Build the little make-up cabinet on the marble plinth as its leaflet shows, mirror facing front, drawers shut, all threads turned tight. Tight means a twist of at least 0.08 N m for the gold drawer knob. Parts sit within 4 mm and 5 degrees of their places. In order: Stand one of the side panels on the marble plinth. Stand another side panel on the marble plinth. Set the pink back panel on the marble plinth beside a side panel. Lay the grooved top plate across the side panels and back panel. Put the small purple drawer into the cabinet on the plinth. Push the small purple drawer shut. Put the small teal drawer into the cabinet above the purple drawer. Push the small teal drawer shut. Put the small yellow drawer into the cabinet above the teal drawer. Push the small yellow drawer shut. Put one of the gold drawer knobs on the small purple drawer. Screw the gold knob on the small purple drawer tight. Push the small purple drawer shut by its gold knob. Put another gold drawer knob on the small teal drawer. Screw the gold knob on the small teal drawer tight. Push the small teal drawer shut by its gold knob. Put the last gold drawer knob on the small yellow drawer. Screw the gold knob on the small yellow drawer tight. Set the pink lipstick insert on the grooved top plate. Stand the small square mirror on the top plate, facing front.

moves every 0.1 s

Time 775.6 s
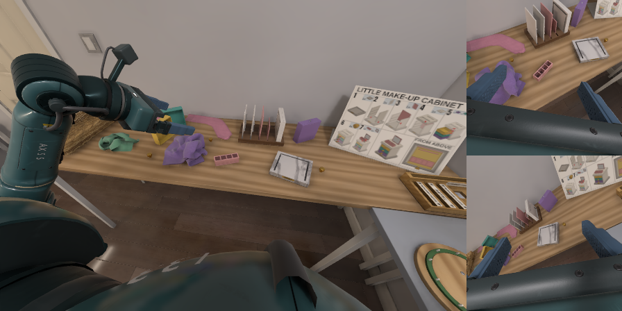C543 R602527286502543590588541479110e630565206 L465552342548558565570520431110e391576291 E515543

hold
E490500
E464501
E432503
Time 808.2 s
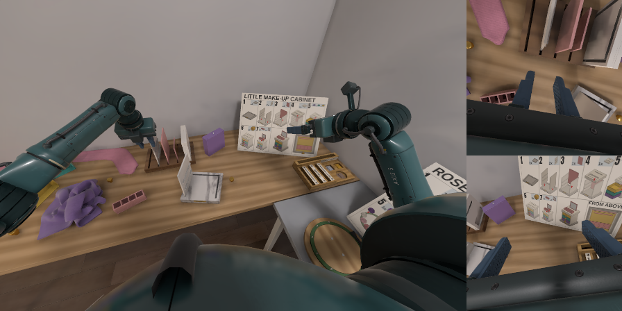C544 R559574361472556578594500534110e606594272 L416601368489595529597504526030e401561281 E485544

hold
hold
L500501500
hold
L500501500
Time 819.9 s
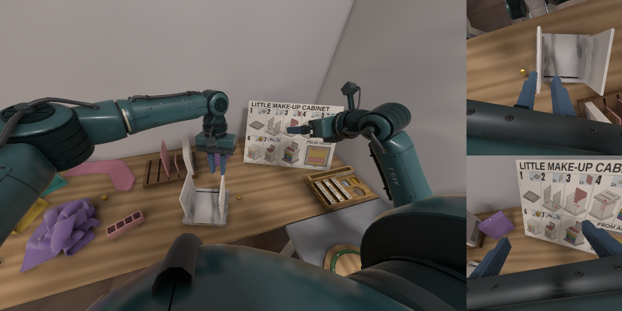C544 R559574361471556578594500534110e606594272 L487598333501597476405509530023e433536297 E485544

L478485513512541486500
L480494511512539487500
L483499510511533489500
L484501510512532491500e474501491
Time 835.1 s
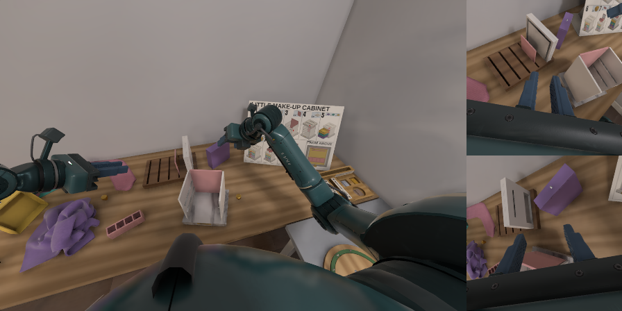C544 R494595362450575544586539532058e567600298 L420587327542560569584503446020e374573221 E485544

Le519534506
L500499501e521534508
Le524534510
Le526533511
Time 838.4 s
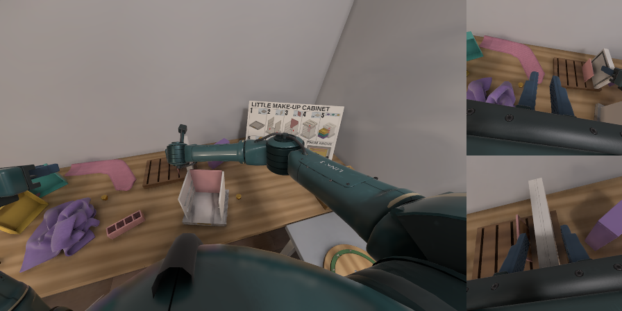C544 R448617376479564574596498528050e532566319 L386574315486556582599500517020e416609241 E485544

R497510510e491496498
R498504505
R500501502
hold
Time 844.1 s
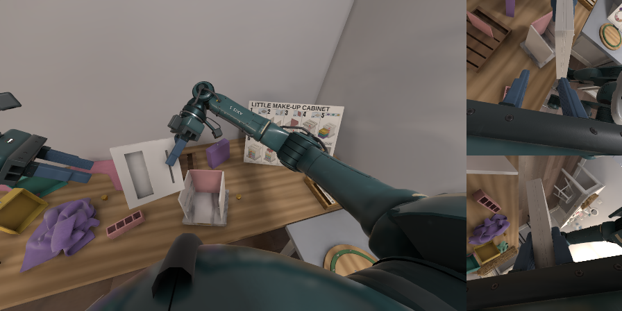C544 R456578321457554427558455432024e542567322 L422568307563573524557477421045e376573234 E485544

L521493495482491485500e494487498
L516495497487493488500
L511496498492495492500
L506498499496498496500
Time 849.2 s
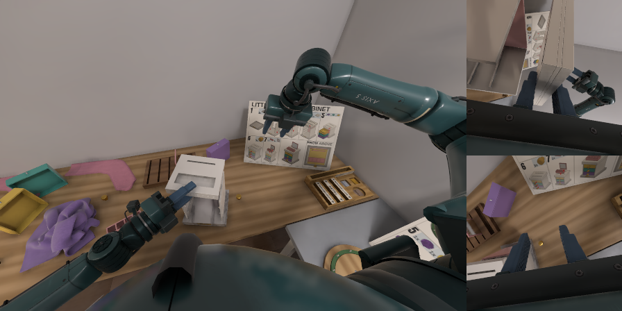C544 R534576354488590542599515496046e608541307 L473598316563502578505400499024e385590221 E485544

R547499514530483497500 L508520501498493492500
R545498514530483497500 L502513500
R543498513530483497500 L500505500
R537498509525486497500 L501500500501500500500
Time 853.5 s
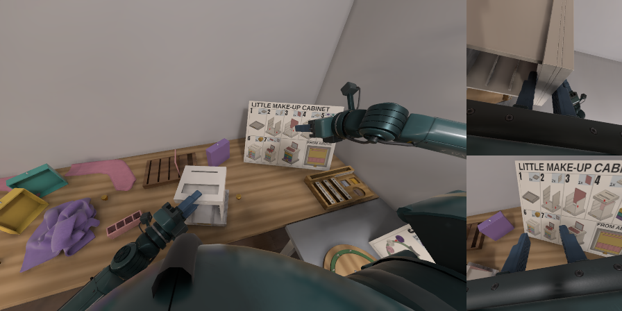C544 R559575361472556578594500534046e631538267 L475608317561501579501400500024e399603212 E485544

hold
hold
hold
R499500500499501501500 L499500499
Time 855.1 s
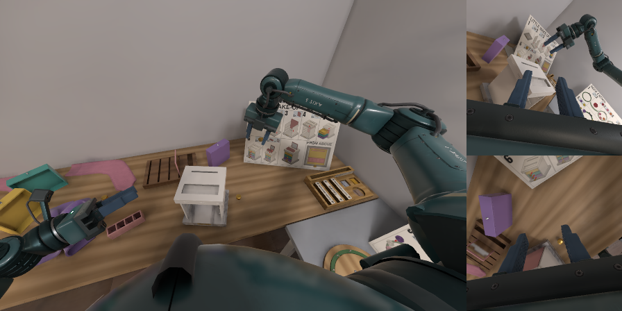C544 R519594367488599512589516456052e591549318 L437586307574503567559450437038e389589196 E485544

R457516505473519506500 L467487506508492525500
R457516505473519506500 L462486507506488527500
R465513504479516505500 L463486508503486524500
R476508503485511504500 L466488507500486519500
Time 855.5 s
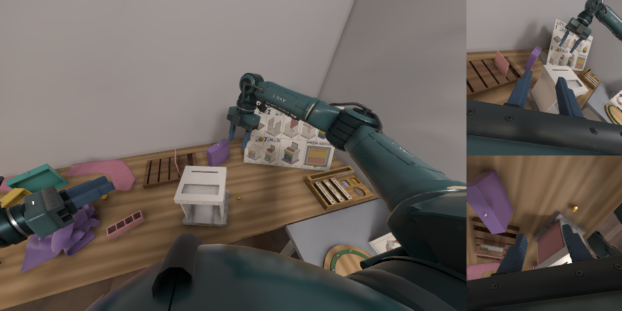C544 R503600368480596481574502432055e569553325 L422580310557523579582480447038e380573192 E485544

R489504503493506502500 L468490506497485515500e484456494
L468492505495483512500e490465494
R500500501 L470493503495484509500e500493493
L475496499497488506500e517539495
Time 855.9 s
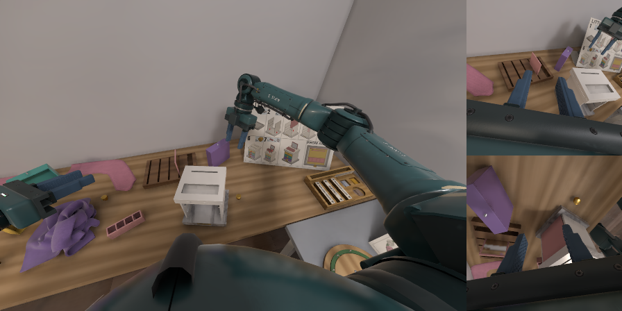C544 R501601369478595478571500430055e565553326 L408577312533536587594493467038e376560190 E485544

L486498501498492502500e530574507
L497499505498496501500e535578523
L498498506498497501500e533562530
L495499503498496501500e532549530
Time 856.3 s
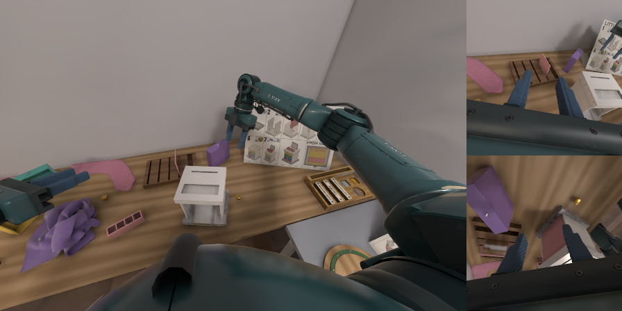C544 R501601369478595478571500430055e565553326 L405576313526539589597493475038e389589197 E485544

L494499501498495501500e527537527
L493499501498495502500e520525524
L492499502497495502500e514516520
L492499502497495501500e512513519
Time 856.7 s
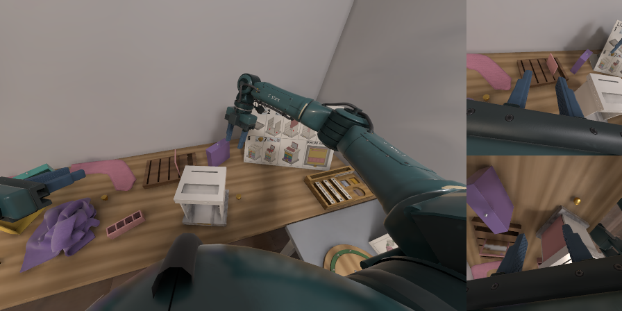C544 R501601369478595478571500430055e565553326 L402576313518542589598495482038e398601207 E485544

L492499501498495501500e512512519
L490499501498494502500e514513522
L479497503494487503500e525517546
L467496504490479504500e531515566
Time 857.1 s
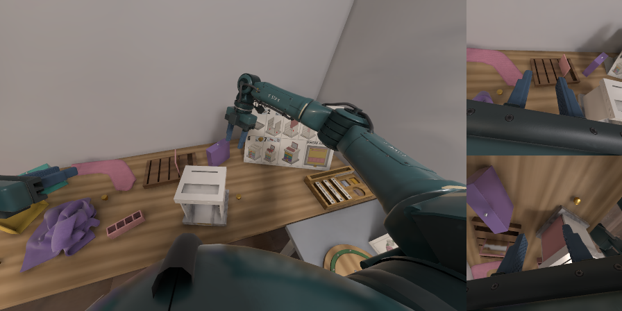C544 R501600369478595478571500430055e565553326 L395575314503548588600497498038e406608220 E485544

L468496503490479503500e524507560
L477498502492484502500e512500540
L487499501496491501500e505498520
R500499499 L495499500e502499507
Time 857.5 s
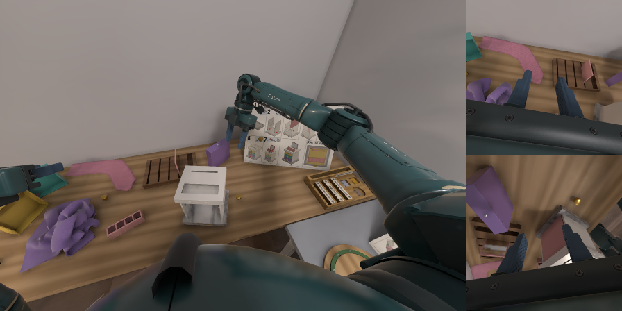C544 R501601369478595478571500430055e565553326 L386574315486556582599500517038e413609238 E485544

hold
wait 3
L500501500
L499502500
hold
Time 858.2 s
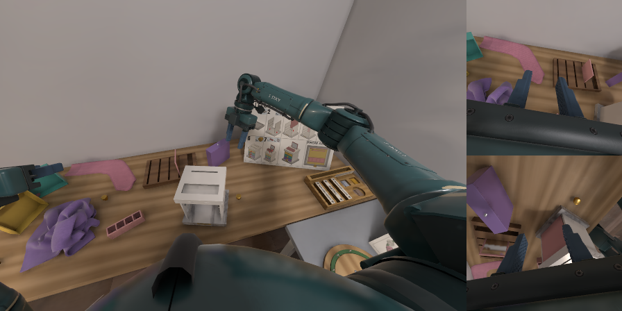C544 R501600369478595478571500430055e565553326 L386574315486556582598500517038e413609238 E485544

hold
hold
B503502500
B513508500
B526516500
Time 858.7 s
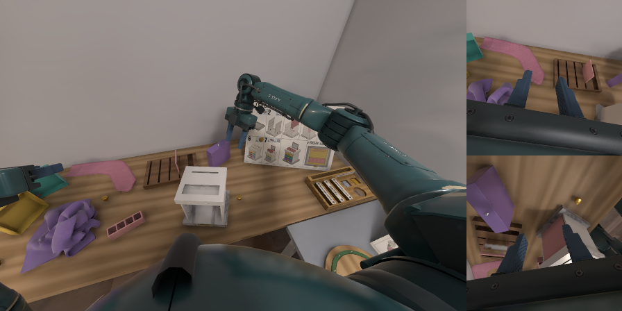C544 R501600369478595479571501430055e564553327 L386574315485555582598500517038e412609239 E485544

B538523501
B544526501
B543526500
B536522500
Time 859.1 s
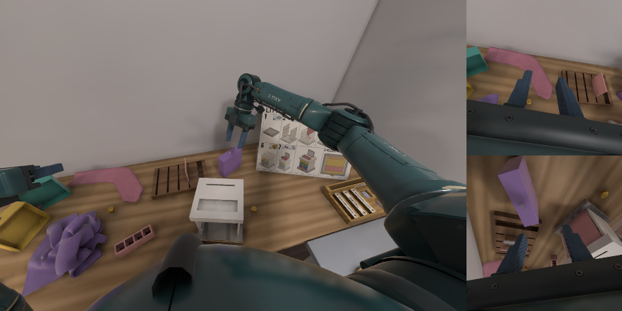C544 R501601369478595478571500430055e565553325 L386574315486556582599500517038e414609238 E485544

B524514500
hold
hold
hold
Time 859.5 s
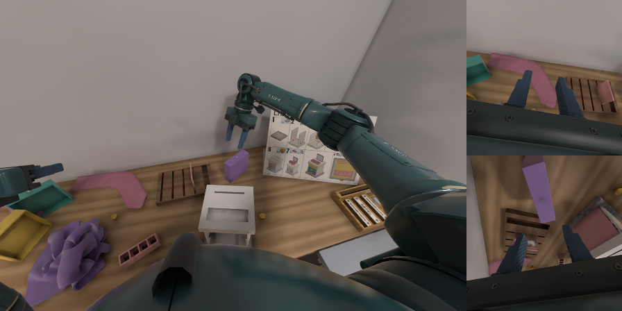C544 R501601369478595478571500430055e565553326 L386574315486556582599500517038e413609238 E485544

hold
hold
hold
hold
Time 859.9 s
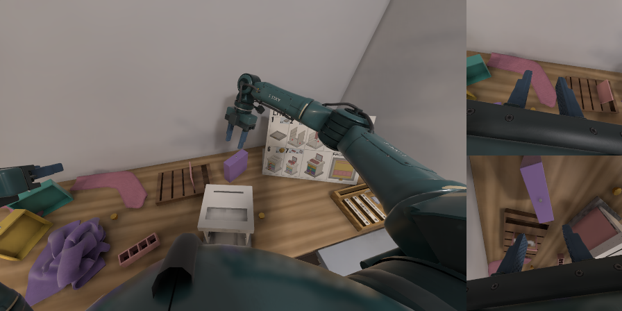C544 R501600369478595478571500430055e565553326 L386574315486556582599500517038e413609238 E485544

R500508500
R500516501
R500522501
R500523500
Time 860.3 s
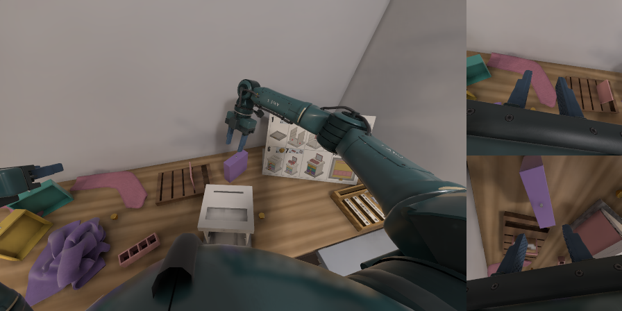C544 R501606369478595478571500430055e565556325 L386574315486556582599500517038e413609238 E485544

R500521500
R500518500
R500510501
hold
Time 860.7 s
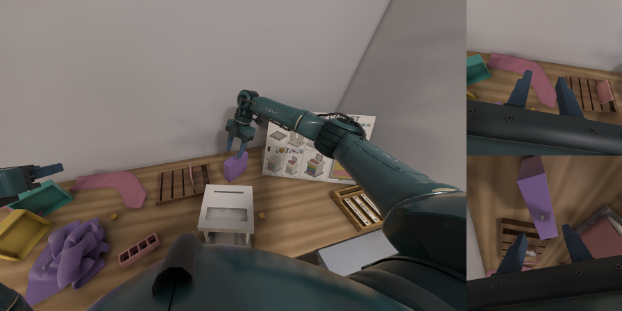C544 R501613369478595478571500430055e564559325 L386574315486556582599500517038e413609238 E485544

hold
hold
R499508498
R497516495500499500500
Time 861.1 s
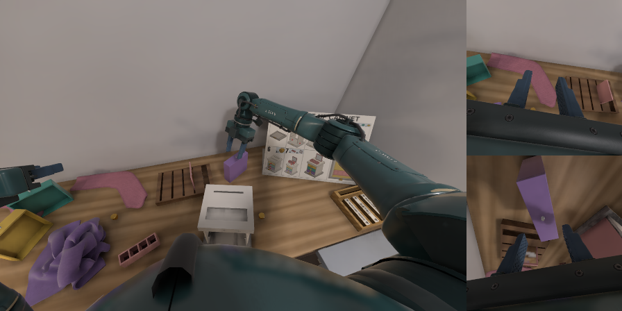C544 R501616368478595478571500430055e564559325 L386574315486556582599500517038e413609238 E485544

R496523493
R495524494501499500500
R496523495
R496517496
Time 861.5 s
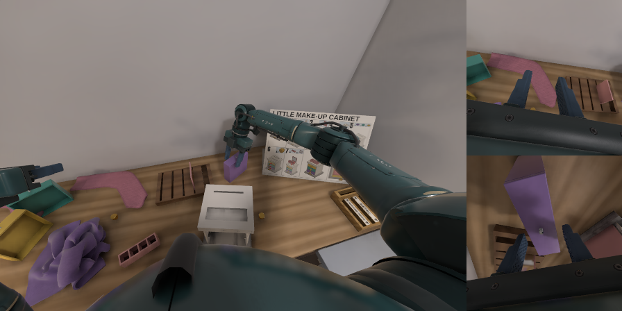C544 R499625366479595479572501431055e563564323 L386574315486556582599500517038e413609238 E485544

R497510498
hold
R500499500
R501499500500500499460
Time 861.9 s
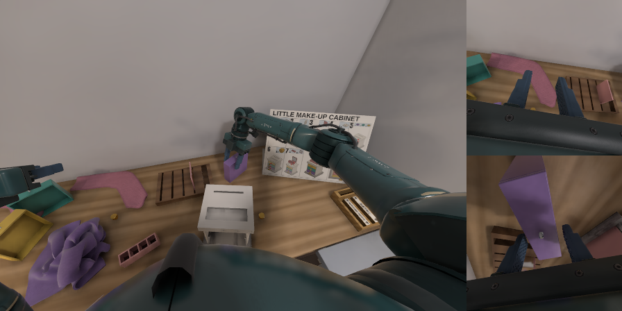C544 R499627365479595479572501431055e562565323 L386574315486556582599500517038e413609238 E485544

R501500500500500499460
R500500500500500500460
R500500500500500500460
R500500500500500500464
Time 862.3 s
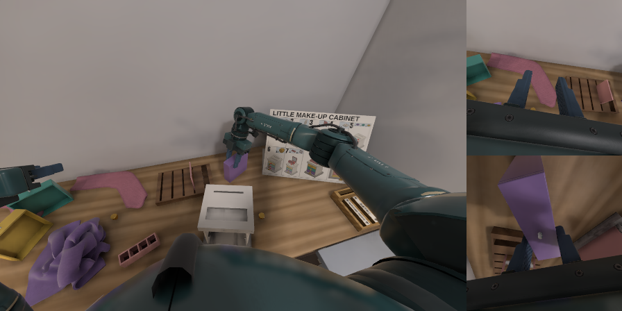C544 R499627365479595479572500431036e562565323 L386574315486556582599500517038e413609238 E485544

hold
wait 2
R500491500
R500481500500500501500
R501469499500499503500
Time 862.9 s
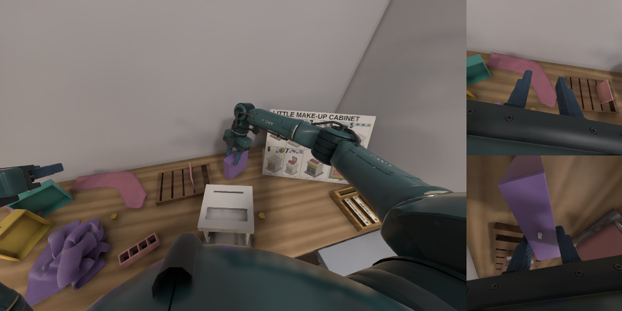C544 R499621365478595479573501431036e563563324 L386574315486556582599500517038e413609238 E485544

R504462495500498507500
R510456490501496517500
R515452485501494527500
R519451483501493531500
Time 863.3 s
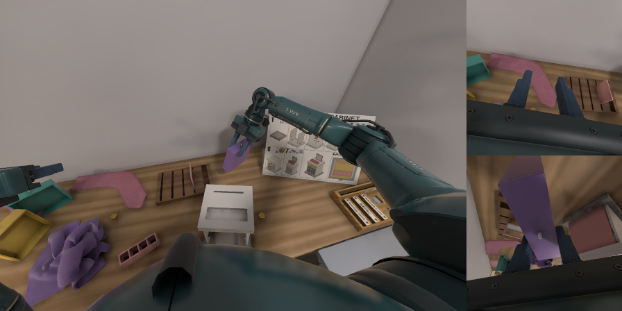C544 R503603361454586478573523436036e579561321 L386574315486556582599500517038e413609238 E485544

R519450482502492532500
R519452481503493533500
R520455480503495533500
R521461481504500532500
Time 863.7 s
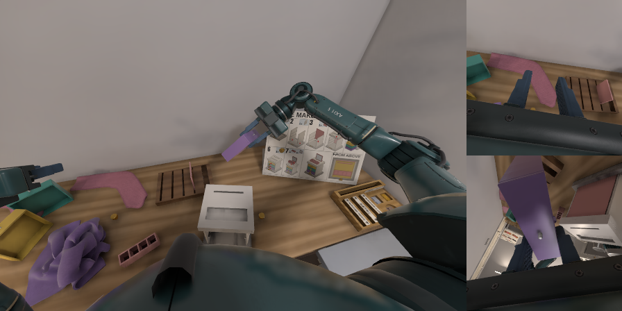C544 R511583353421557476559558443036e599564309 L386574315486556582599500517038e413609238 E485544

R521468483504504530500
R519479486504507526500
R516488489505509521500
R516494490505512518500
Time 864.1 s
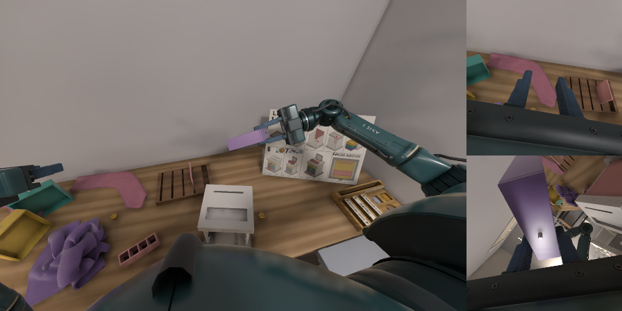C544 R519575347404526489528578443036e614566293 L386574315486556582599500517038e413609238 E485544

R518495489506515517500
R516496491505515514500e526482464
R513497493504513510500e519481473
R511498495504512507500e514482478
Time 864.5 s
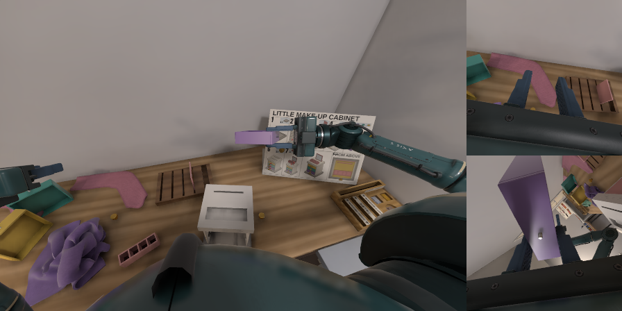C544 R526573344401509512501584446036e625560278 L386574315486556582599500517038e413609238 E485544

R510499495504511506500e512484479
R510499495504510506500
R508500495503510505500
R508500495503510503500
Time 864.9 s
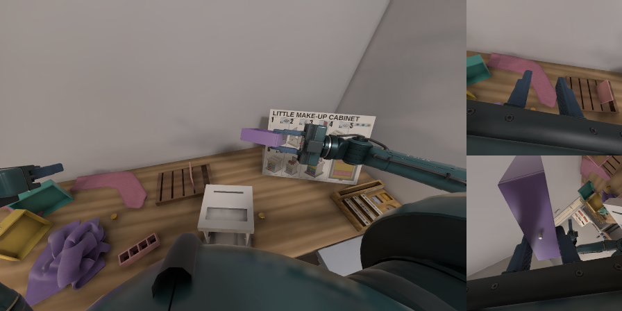C544 R530574341404501528487586451036e629555270 L386574315486556582599500517038e413609238 E485544

R509501495503511502500
R516505493506517500500e500533453
R524510490509525498500
R530516488510530495500
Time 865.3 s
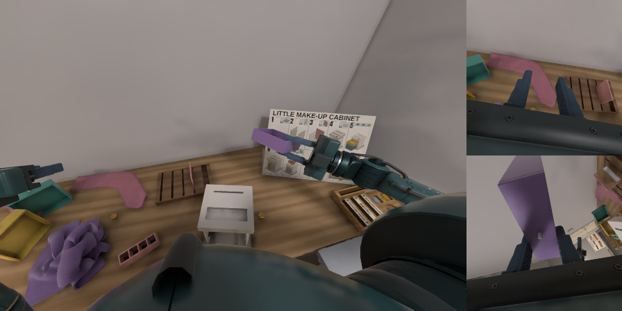C544 R538576338417498555476591466036e628565252 L386574315486556582599500517038e413609238 E485544

R530519488510530492500
R530523489510529488500
R530526489509529486500
R530526488508528486500
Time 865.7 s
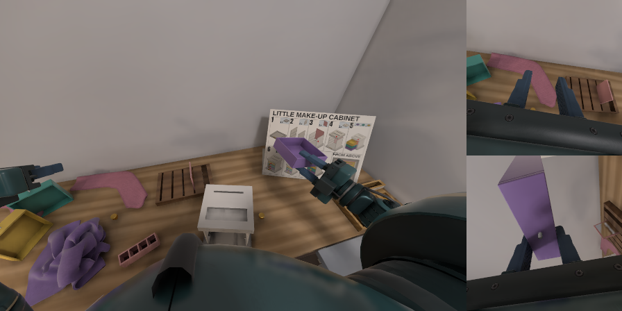C544 R552586333448501585484598489036e617578223 L386574315486556582599500517038e413609238 E485544

R529525487508527486500
R523520489507521488500
R516514493505515492500
R508508496502508496500
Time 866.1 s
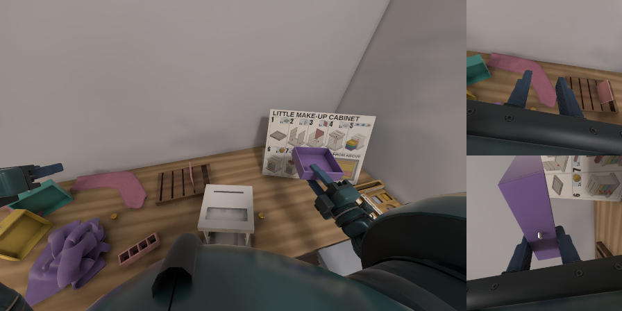C544 R560594329474500596497600500036e594589204 L386574315486556582599500517038e413609238 E485544

hold
hold
R500499500500500500500
hold
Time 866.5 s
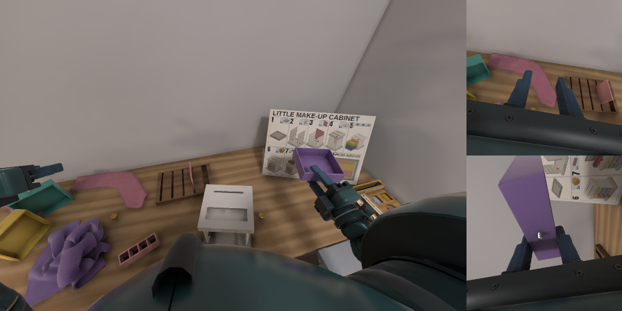C544 R560594328474500597498600500036e592589202 L386574315486556582599500517038e413609238 E485544

hold
hold
B498501500
B496504500
R500500500 B494508500
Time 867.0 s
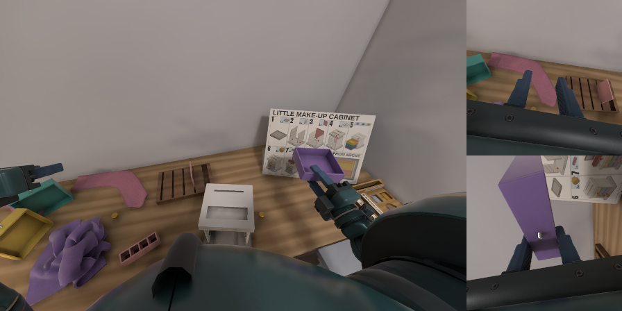C544 R560594328474500597498600500036e592589203 L386574315486556582599500517038e413609238 E485544

B492513500
B489516500
B486519500
B484522500
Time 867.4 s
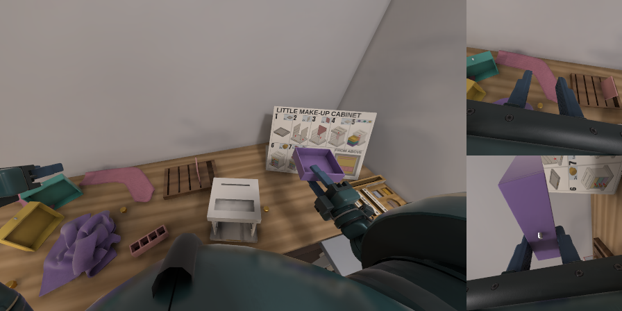C544 R560594328474500597498600500036e593589204 L386574315486556582599500517038e414609239 E485544

B482526500
B481528500
B479530500
B477532500
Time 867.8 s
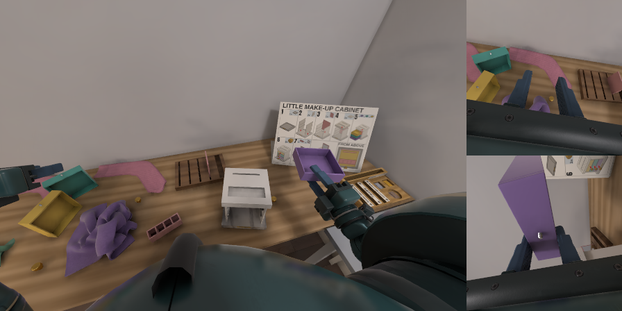C544 R560594328474500597498600500036e593589204 L386574315486556582599500517038e414609239 E485544

B475535500
B474537500
B474538500
B473538500
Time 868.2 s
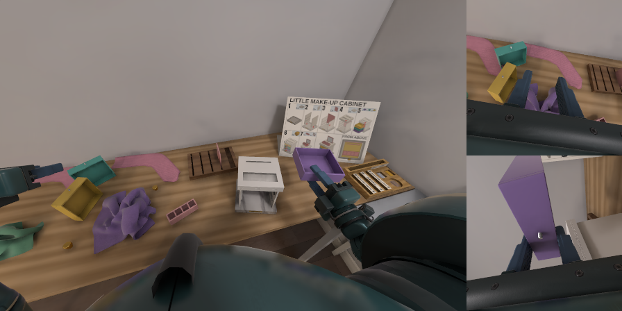C544 R560594328474500597498600500036e594589204 L386574315486556582599500517038e415609240 E485544

B473539500
B472540500
B472540500
B472539500
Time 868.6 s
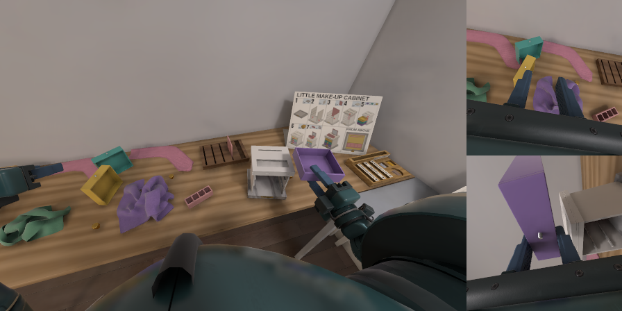C544 R560594328474500597498600500036e594589204 L386574315486556582599500517038e415609240 E485544

B473538499
B474537499
B475536500
B476534501
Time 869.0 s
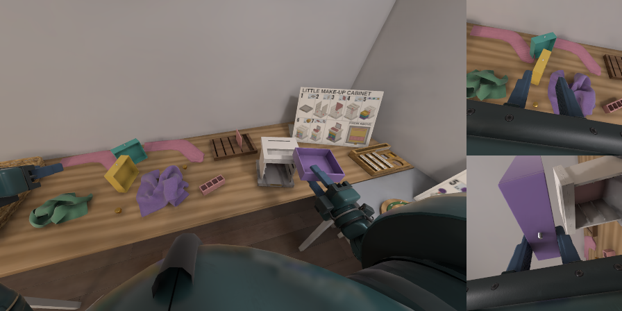C544 R560594328474500597498600500036e593589204 L386574315486556582599500517038e415609240 E485544

B477533500
B479530500
B481527500
B483524500
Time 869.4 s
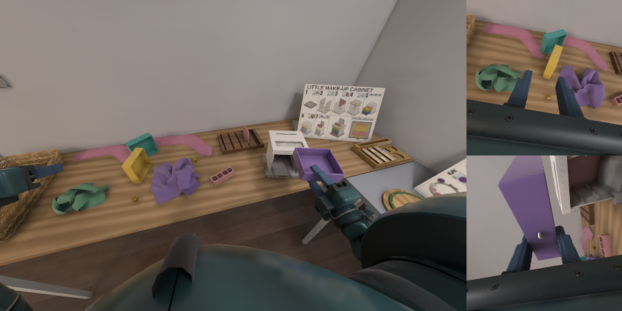C544 R560594328474500597498600500036e593589204 L386574315486556582599500517038e414609239 E485544

B485521500
B487518500
B490515500
B492511500
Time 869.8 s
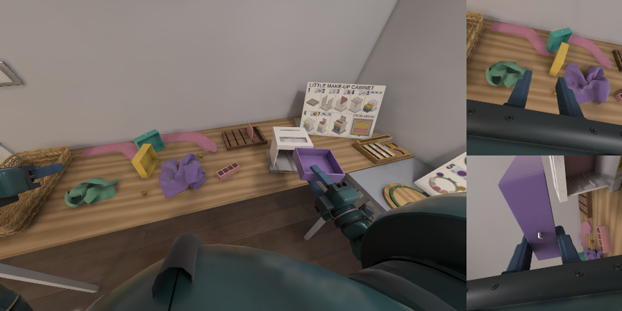C544 R560594328474500597498600500036e592589203 L386574315486556582599500517038e414609239 E485544

B495507500
B498504500
hold
hold
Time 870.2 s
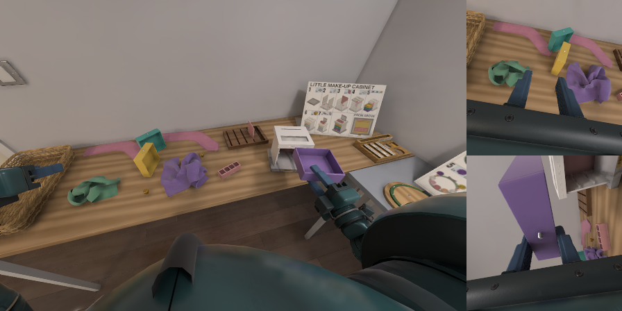C544 R560594328474500597498600500036e592589202 L386574315486556582599500517038e413609238 E485544

hold
hold
hold
R500501501500499500500
R498507504500496502500
